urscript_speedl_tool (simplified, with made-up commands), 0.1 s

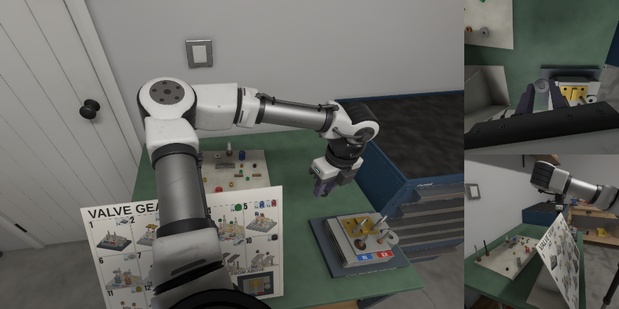R 248 491 362, 0 100 1, 93 0 37, 29. Base. Camera 657, 0 70 71, 100 0 0

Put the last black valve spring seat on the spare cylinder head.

speedl(in_tool([-0.181, 0.136, -0.053, 0.00, 0.01, 0.27]), a=5)
rq_move(195)
set_base([0.000, 0.000, 0.00])
